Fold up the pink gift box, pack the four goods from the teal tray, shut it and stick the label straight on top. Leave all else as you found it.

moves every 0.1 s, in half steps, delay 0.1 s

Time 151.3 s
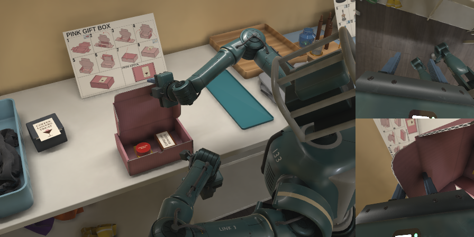C539 R471696541445531577512595471024e555660548 L508735449490597524592500539070e490667366

R499518502518500506500
R499508502508500503500
hold
hold
hold
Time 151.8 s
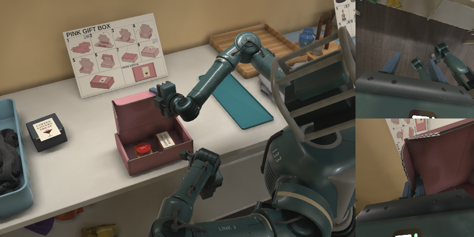C539 R470698541443522579509597479007e553661547 L508735449490597524592500539070e490667366

R500500500500500500500
R500502500502500501500
R500506503508500503500
R500510503515502507500
R500510503523502510500
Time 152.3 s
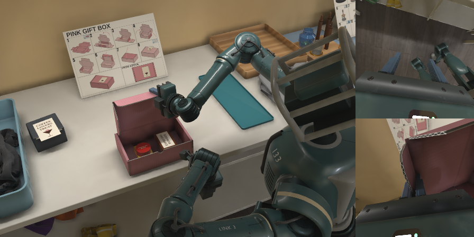C539 R470698541443518580507598483007e552662546 L508735449490597524592500539070e490667366

R499510502529500512500
R499512502530500513500
R500510503525502510500e478504476
R500506503514502505500e486496479
hold
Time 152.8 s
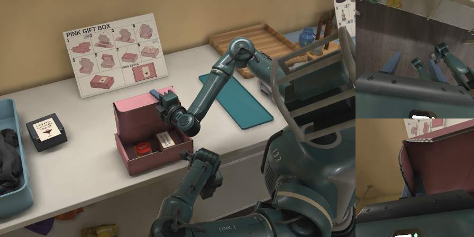C539 R471700541443494582498600506007e547663541 L508735449490597524592500539070e490667366

hold
R501494498492500497540
R502482494483500492540
R506468489474500488540
R508462483468500486540
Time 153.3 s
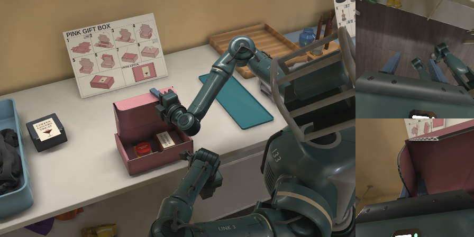C539 R471697540443502582501600498022e550660543 L508735449490597524592500539070e490667366

R510456477464500485540
R510454477464500485535
R507448480467498484500
R504440488467498484500
R499436502464500485500
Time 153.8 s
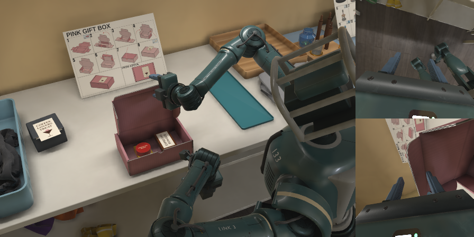C539 R473685535445535576514593467067e557653545 L507735449490597524592500539070e490667366

R493440520464500485500
R482460537467500484500
R477486550467500484500
R476524547465500486500
R483552535465500486500
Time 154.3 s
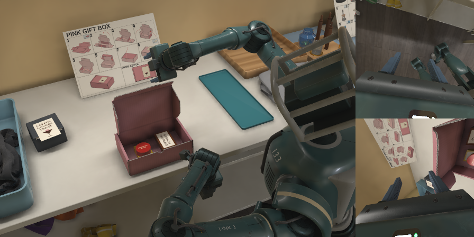C539 R469675543453565560526575439070e559654548 L507735449490597524592500539070e490667366

R498564506470500487500
R510560480473500489500
R516558467473500489500
R515560464470500487500
R516564467469500484500
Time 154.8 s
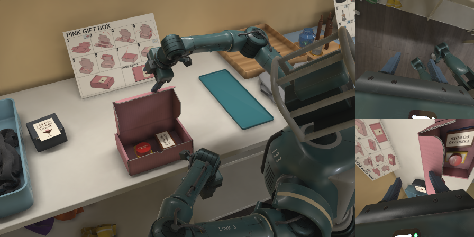C539 R470690541461583539533552421070e558661552 L508735449490597524592500539070e490667366

R513564470471500485500
R510558477474500488500
R508544483479500491500
R503530492488500493500
hold
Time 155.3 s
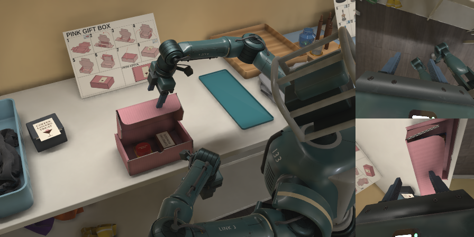C539 R473703534469594517537528411070e557667554 L508735449490597524592500539070e490667366

hold
hold
R501520498497500498472
R504534495489500494500
R506548489483500492500
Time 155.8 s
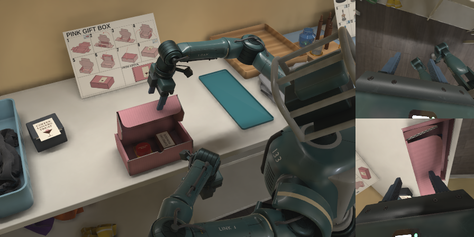C539 R474705533471595513538524411061e557669555 L508735449490597524592500539070e490667366

R509552485485500491500
R510546480489500494500
R510532477495500496500e502508504
R507520485e502500501
hold
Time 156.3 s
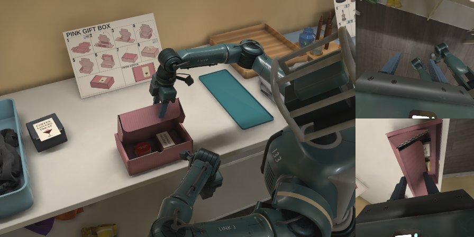C539 R476714528476597503539512409043e557673556 L508735449490597524592500539070e490667366

hold
hold
R502516494506502502500
R507526485514502505500
R509534479523500510500
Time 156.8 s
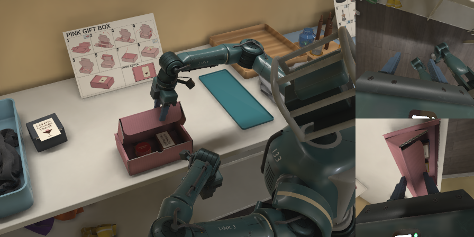C539 R477716527474596507538517409043e557673556 L508735449490597524592500539070e490667366

R509540479529500512500
R509540482531502512500
R509542482533502513500
R507540485533500513500
R507540488530500513500
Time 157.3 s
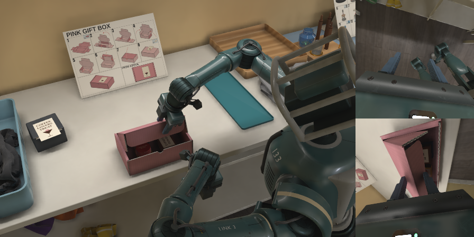C539 R479726521463586535534548419043e554672553 L508735449490597524592500539070e490667366

R507540488523500510500
R507538488514500505500
R506528489497500498500
R505514491480500490500
R503504492476500489500
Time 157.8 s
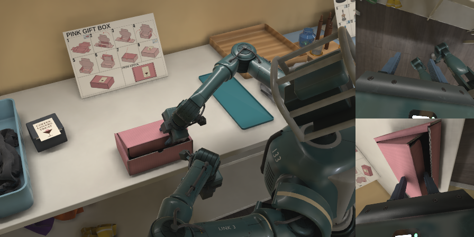C539 R480732518462585537534550420044e552674552 L507735449490597524592500539070e490667366

R502502494479500491500
hold
R501502498
R501502498498500499500
hold
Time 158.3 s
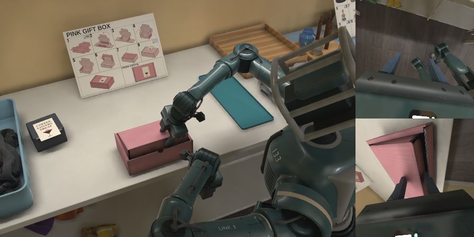C539 R481732517465589529535541416044e553675553 L507735449490597524592500539070e490667366

R500502500
R500502500500500500512
R502504494494500498500
R505510486485500493500
R508518483479500491500
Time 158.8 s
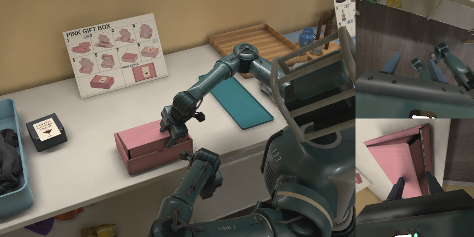C539 R481733516467591525536536414056e553676554 L508735449490597524592500539070e490667366

R509528482479500491500
R505534486485500493500
R502532491492500497500
R501528496
R501522498498500499500
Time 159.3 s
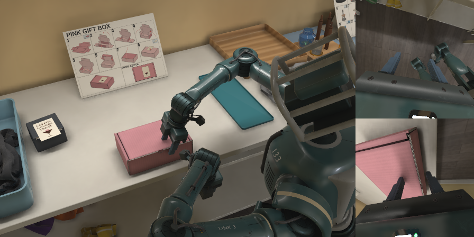C539 R483740513471595515537525411056e554681555 L508735449490597524592500539070e490667366

R501516498
hold
R501516498
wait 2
R501502498
R501484498e504486501
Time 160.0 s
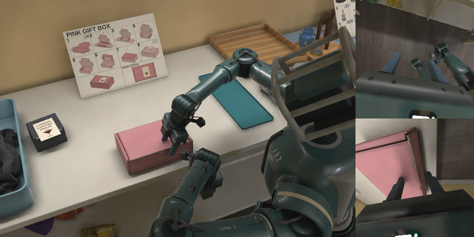C539 R483740513471594516537526411056e553681555 L508735449490597524592500539070e490667366

R501464498
R500450500
R500464500
R499484502
hold
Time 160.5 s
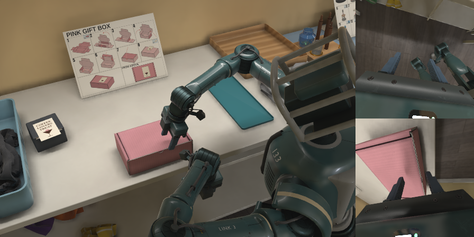C539 R483732513472595514537524410056e554677555 L507735449490597524592500539070e490667366

R500500500
hold
hold
hold
R500502500
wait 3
B501501498
B506503488
B516507473
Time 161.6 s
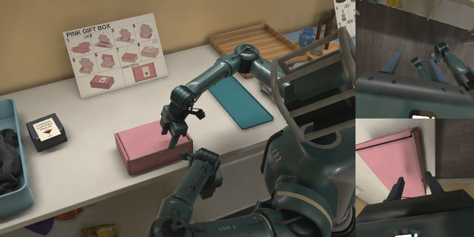C539 R483732513472595514537524410056e555677555 L507735449490597524592500538070e488667367

R499502502 B526511456
B533515443
B538516434
B540517431
B539516433
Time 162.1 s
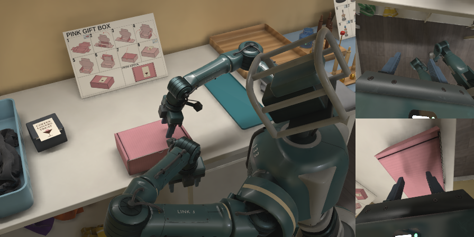C539 R482732533475595519519524405056e561677562 L494735466495597526598500520070e457667391

B535515438
B529513448
B521509464
B511505481
hold
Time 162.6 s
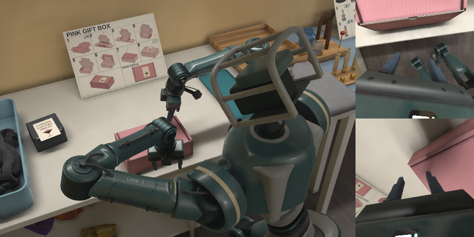C539 R484732553479595523501524403056e566677566 L483735485500597526600500502070e436667415

hold
hold
hold
hold
R500500500500498500460 L497498500499500502463
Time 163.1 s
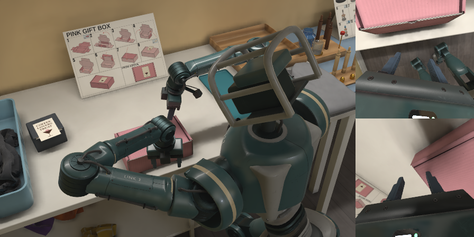C539 R484732553479595524501524403056e566677566 L483735485500597526600500501070e436667415

R499496504500492497460 L478492509498504509500
R499494512498482496460 L457486517498508519500
R497490518498472493460 L435480526496512528500
R499490522496466492467 L421474530497514533500
R497488523497464490500 L414472532498514536500e510476510
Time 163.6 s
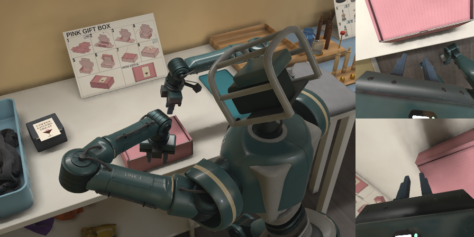C539 R484730557480596518520522405015e567677566 L471730490484596525598518493033e437664416

R497488523497462490500 L413472531496514538500
R497486520497462490500 L413472531493514538500
R499488522497464490500 L412472533496516538500
R496490522497464490500 L413478534499516537500
R497492523497464490500 L413486531502514537500e502496507
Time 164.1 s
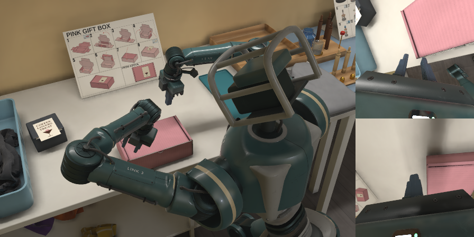C539 R483727563484598510552516416000e566677566 L448723499456586526585549479033e438661419

R496496525500462490500 L410494534503514538500e501500506
R496498525502462491500 L412498536505516536500e498508503
R496500525502462491500 L410502534508516536500e493516500
R498500526503462490500 L410502534510516536500e491520498
R496500525503464490500 L412508533513516535500e490528497
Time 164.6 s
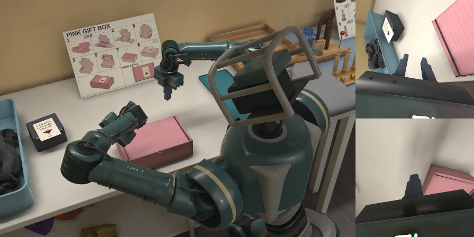C539 R483727570491599506579511439000e562678564 L424722509435566538560575473033e438663420

R496500525505464491500 L413514534514516534500e486538495
R496502525506464492500 L414522532517516533500e480562490
R496500528508462493500 L414530532520516533500e479572491
R498500526506462492500 L416534531521514531500
R498500526506464492500 L416534531521516531500
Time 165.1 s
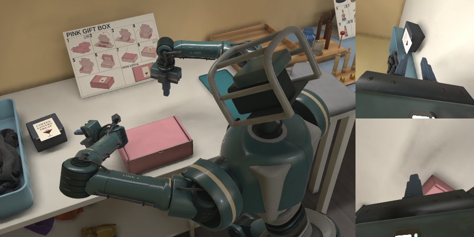C539 R482726576497600509595506470000e558678562 L400728518425537555531593480033e433677419

R496502525508464493500 L417534532521516531500
R496502525508464493500 L418534530521516529500
R497500520506470495500 L434530527516514525500e499558522
R498500516504476495500e498502496 L447526520513512520500e503546522
R498500509e495496496 L473514512509508512500
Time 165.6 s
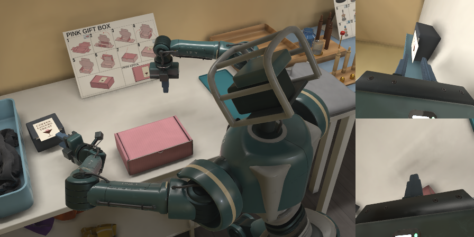C539 R481727582500599514600500499000e555678561 L381735525427509568505600492033e433693423

R499500504501496498500
L502502501
hold
L499500502
L489502511
L476502522
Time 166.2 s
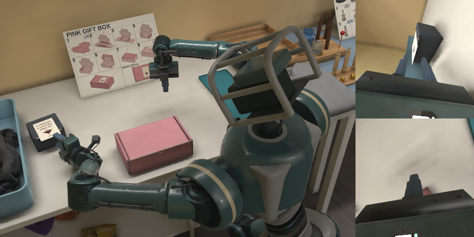C539 R481727583500599514600500500000e554677560 L380736526428506569503600494033e433695425

L471504528
L471504528
L477502523
L482502517
L491502508
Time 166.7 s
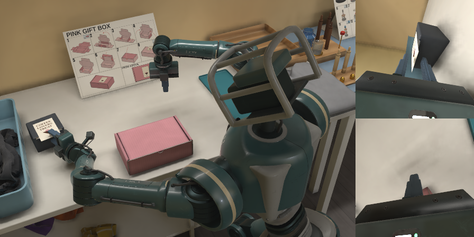C539 R481727583500599514600500500000e555677560 L373737533428507569503600494033e435698432

L498500503
hold
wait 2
L500500500500500500467
hold
hold
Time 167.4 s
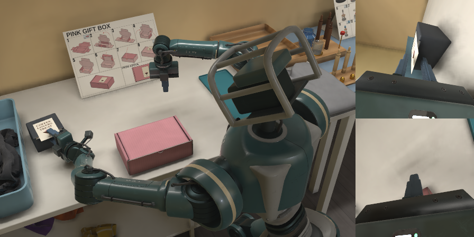C539 R481727583500599514600500500000e555677560 L372737533428507569503600494027e435699433

hold
hold
hold
hold
hold
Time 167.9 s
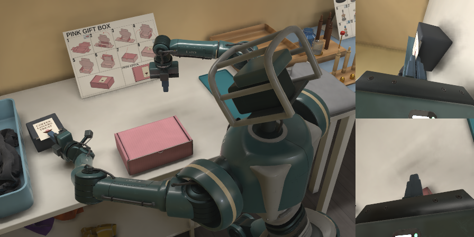C539 R481727583500599514600500500000e555677560 L372736533428506569503600495000e435698433

hold
L500506500498500499500
L500504500
L504498495
L506490489
L513470480e492466474
L518452473
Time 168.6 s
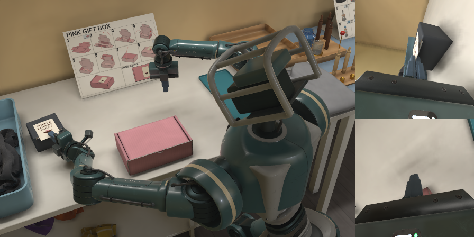C539 R481727583500599514600500500000e554677560 L373734531428507569504600494000e434695430

L527442475
L539442482
L563448503
L586462523
L600466537e506468528
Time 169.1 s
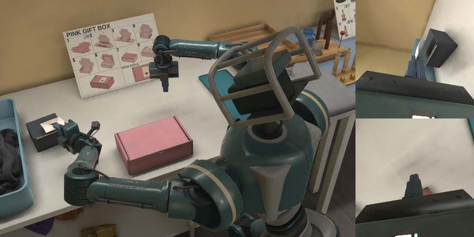C539 R481727583500599514600500500000e554678560 L387720529428507569504600494000e433685423

L602468538
L603468539
L600472537
L602470538e517478553
L602468538e520476556
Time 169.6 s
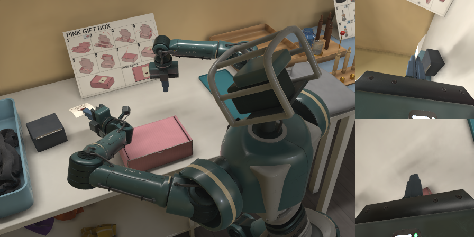C539 R481727583500599514600500500000e554677560 L415712539428507569504600494000e436679434

L585474530e519482550
L566482523e517490541
L536488512
hold
hold
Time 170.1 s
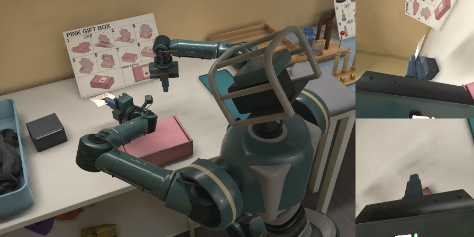C539 R481727583500599514600500500000e554677560 L429708544428507569504600494000e439676442

hold
B497499504
B491495516
B481490533
B473485548
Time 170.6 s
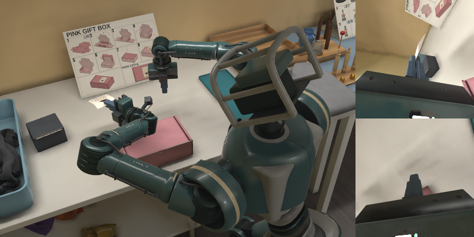C539 R479727578500599514600500505000e553677559 L428708536425507565504600494000e443676435

B466481559
B462478567
B461478570
B463479566
B468482558
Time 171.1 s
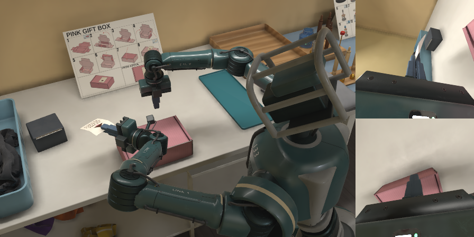C539 R471727547496599514595500530000e548677549 L433708494411507544505600495000e470676403

B475486546
B483491530
B492496514
hold
hold
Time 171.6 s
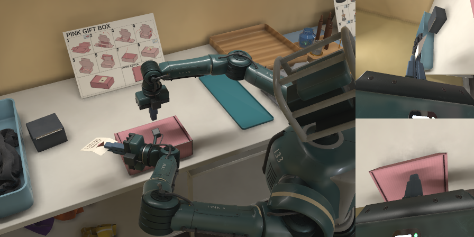C539 R470727538495599513593500538000e546677545 L436707483407507537506600496000e484676392

hold
hold
hold
hold
R498504499500498500500 L521506519498508499500
R498508496 L543514539497516498500
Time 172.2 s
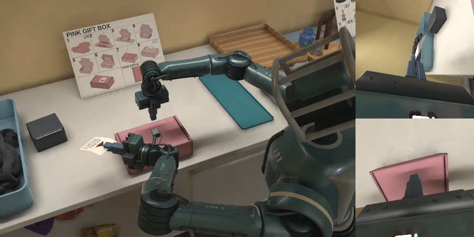C539 R470727539495599513592500538000e546677545 L437708484408507539506600495000e483676393

R498508496 L566520558498524496500
L577524570498528496500e500506533
L584528575495532496500e502502540
L587528577495534496500e504502541
L585528576495532496500e504506541
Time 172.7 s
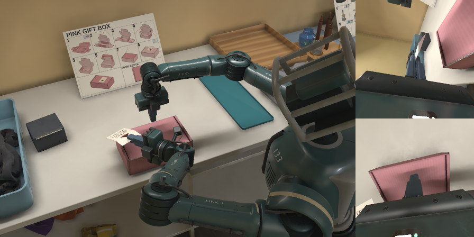C539 R469728538495599513592500538000e546678545 L458714502421512561507599490000e484678402

L582526574495530496500e506508545
L579526571495530496500
L572530563495528496500
L550542546497520498500
R500500500 L523550523e501530521
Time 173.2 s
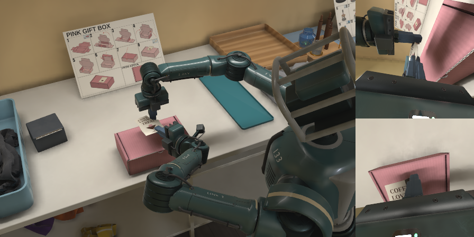C539 R469728538495599513592500538000e546678545 L477723519439516577507599484000e485683413

L504550505500502500500e502528517
L501540498e499526504
L500530497e499522502
L501522496
L501512498
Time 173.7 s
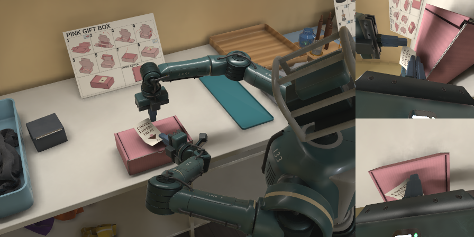C539 R469728538495599513592500538000e546677545 L477732519439516578507599485000e485689415

hold
hold
hold
hold
L502494501500504500500
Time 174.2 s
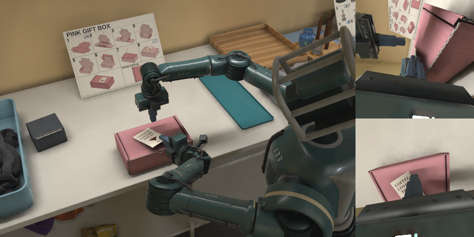C539 R470728538495599513592500538000e546678545 L477733519439516578507599484000e485689415

L504490501500508500500
L506488502500516500500
L510492503500526497500
L514496505500534497500
L515498507502536497500
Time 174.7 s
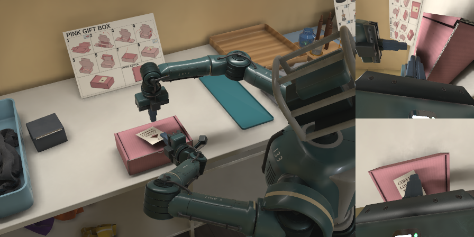C539 R469728538495599513592500538000e546678545 L480731520455517588505598483000e484687408

L512502507502532497500
L509508505501528498500e495514474
L508512503500518500500
L504512501500508500500
hold
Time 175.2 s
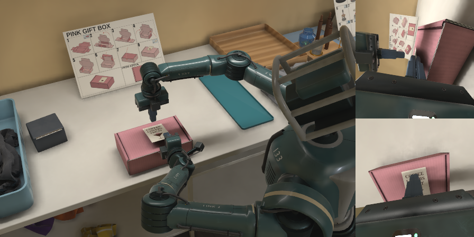C539 R469728538495599513592500538000e546677545 L482732521473516595503599484000e483691403

hold
hold
R500514500
R500528500
R500536500
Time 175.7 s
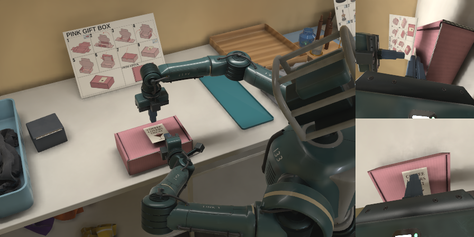C539 R470731538495599513592500538000e546679546 L482733521474516595503599484000e483691403

R497532500
R498526499
R500516500
R500516500 L500500500
R500520500
